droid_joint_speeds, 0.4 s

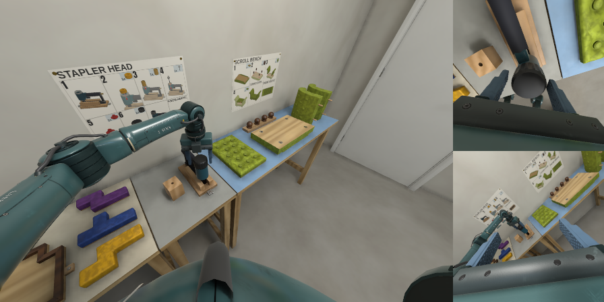R joints 140 131 -53 138 -44 89 31, 172 -354 515, 88 37 -30, 23 -88 -41, 110. L joints 78 15 -79 63 -103 92 49, 565 79 166, -1 -1 -100, 3 -100 1, 72. Torso joints 473. Base. Head -3 40. Camera 114 -4 590, 77 -4 -64, -5 -100 0

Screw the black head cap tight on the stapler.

[0.00, 0.00, 0.00, 0.00, 0.00, 0.00, 0.00, 0.00, -0.05, -0.02, 0.10, 0.00, -0.09, 0.05, 2.07, 0.34, 0.000, 0.000, 0.000, 0.000, 0.00, 0.00]
